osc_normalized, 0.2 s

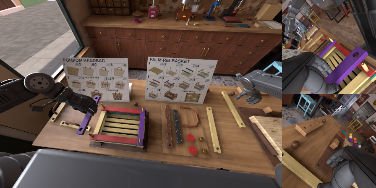R 515 -592 105, 0 -1 -100, 1 -100 1, 46, tips 12 9 104, 18 69 106, 3 68 105, -10 69 102, -23 71 92. L 294 270 187, 0 0 -100, 7 100 0, 22, tips 12 -21 105, 17 -55 105, 3 -55 105, -10 -55 102, -23 -52 92. Base. Camera 126 7 596, 59 6 -80, 10 -99 0

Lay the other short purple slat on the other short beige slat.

[-0.001, 0.004, -0.042, 0.000, 0.000, 0.000, -0.16, 0.000, 0.000, 0.000, 0.000, 0.000, 0.000, 0.000, 0.000, 0.000, 0.000, 0.000, 0.000, 0.000, 0.000, 0.000, 0.000, 0.003, -0.044, 0.000, 0.000, 0.000, 0.83, 0.000, 0.000, 0.000, 0.000, 0.000, 0.000, 0.000, 0.000, 0.000, 0.000, 0.000, 0.000, 0.000, 0.000, 0.000, 0.000, 0.000, 0.000]
